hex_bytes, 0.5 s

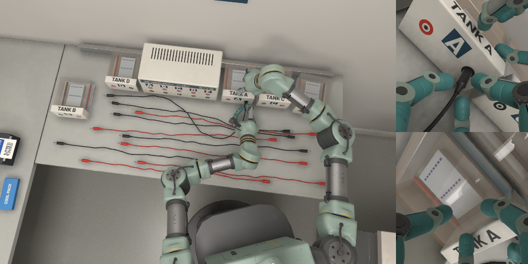R 192 1146 493, -22 93 30, 8 33 -94, 37, tips 0 -20 146, 27 16 150, -20 18 147. L 196 1192 402, 5 41 91, 25 -89 38, 22, tips 0 20 147, 16 -9 146, -16 -9 146. Base. Camera 1242, 0 97 25, 100 0 0

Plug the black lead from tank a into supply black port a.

7D37AB6F0800800800CF480080080071376D7BC83E7587E483C8C8754800800800D08800800800800800800800800800800800800
